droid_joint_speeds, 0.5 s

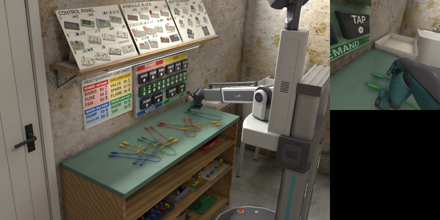R joints 25 73 155 -35 -38 96, 716 -359 36, 49 3 -87, 2 -100 -3, 20, tips 16 21 105, 17 75 105, 6 37 87, -9 31 78, -18 32 71. Torso joints 688. Base. Camera -435 1900 1027, 48 -79 -37, -85 -53 2

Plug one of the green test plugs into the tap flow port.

[-0.02, -0.06, 0.041, 0.01, 0.12, -0.04, 0.87, 0.001, 0.013, -0.004, 0.000, -0.013, 0.000, 0.000, 0.000, 0.000, 0.000, 0.000, 0.000, 0.000, 0.000, 0.000, 0.000, 0.000, 0.000, 0.000]
